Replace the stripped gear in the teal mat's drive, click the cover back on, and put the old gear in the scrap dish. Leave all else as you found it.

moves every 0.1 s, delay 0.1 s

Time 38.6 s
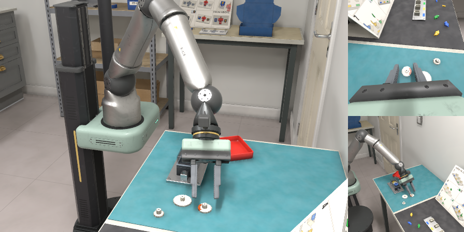C523 R518624422496574433400500506038e488529529

hold
hold
hold
R500504500500500500484
R500508500500500500481
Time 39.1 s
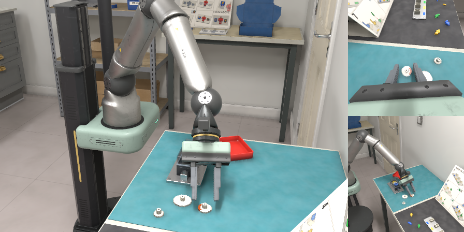C523 R518625422496574432400500506038e489529529

R500510500
R500509500
R500505500
hold
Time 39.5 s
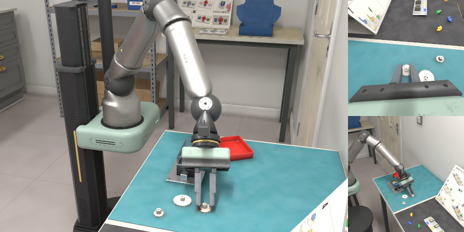C523 R518629422496574432400500506019e491531528

hold
R500500500500500500481
hold
hold
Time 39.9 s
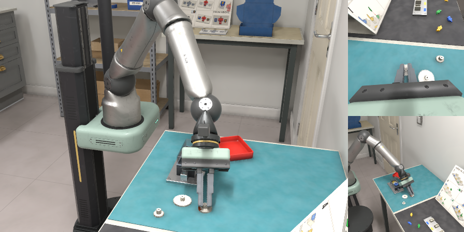C523 R518629422496574432400500506008e492531528

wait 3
R501490501
R502480503500499500500
R505476513500497500500
R510479525500496500500
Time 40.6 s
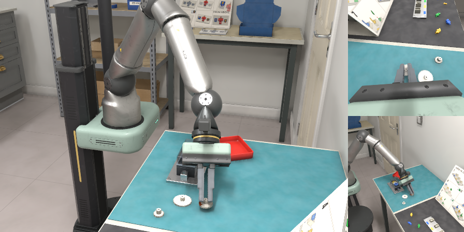C523 R519624423496573432400500506008e489529530

R515485538500494500500
R518492546500492500500
R519495549500491500500
R519495549500491500500
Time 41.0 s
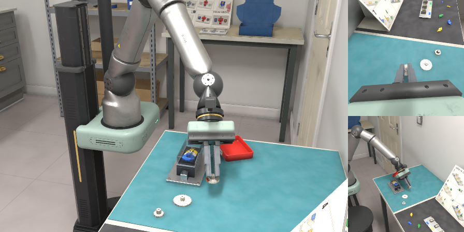C523 R525617438503573432400500496008e485521541

R519495549500491500500
R519495550501491500500
R520496550501492500500
R520496549500492500500
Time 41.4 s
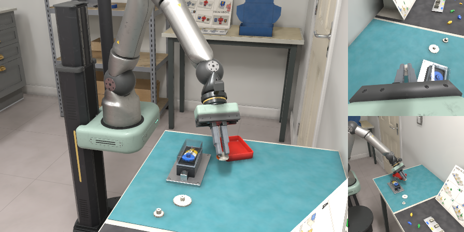C523 R533615461512573433402500482008e481515554

R519495548500491501500
R518497547501491500500
R515506538501493500500
R511515527500495500500
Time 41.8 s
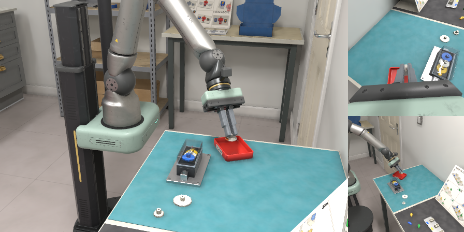C523 R542613482521573435405500469008e475512562

R506520514
R502519505
R501512500
R500504500
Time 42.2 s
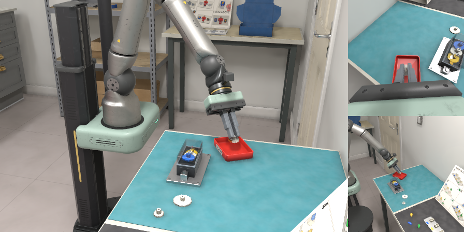C523 R545620490524573436406500465008e479513563

hold
hold
R500508500
R500515500
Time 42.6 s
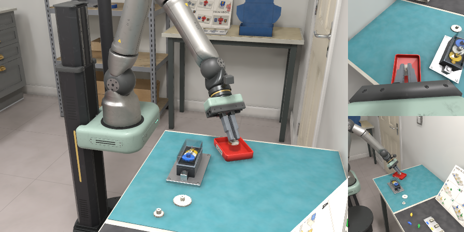C523 R545622490524573436406500465008e479513563

R501515500
R500511501
R500507500
hold
